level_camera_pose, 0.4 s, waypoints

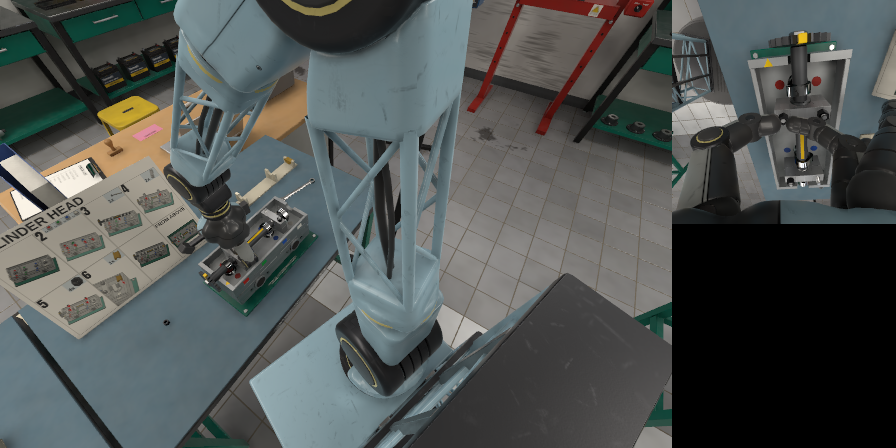R -246 630 382, 0 100 0, -73 0 69, 6, tips 0 -16 158, 30 123 158, 0 13 160, -30 120 161. Base. Camera 780, 0 79 61, 100 0 0
R438657346500600500427500569006t500500500i500500500m500500500r500500500 B500500500

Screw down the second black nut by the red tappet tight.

R438657345500600500487500599000t500505497i500487510m500489494r500490508
